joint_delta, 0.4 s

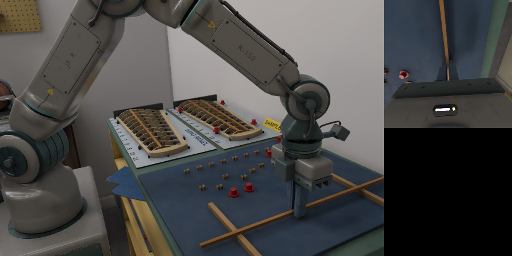R joints 33 35 3 96 -2 50 -29, 522 -274 28, 0 0 -100, 1 -100 0, 5. Torso joints 510. Base. Camera 161 -662 387, 34 88 -34, 92 -39 -7

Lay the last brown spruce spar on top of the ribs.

R498485500500502513503495
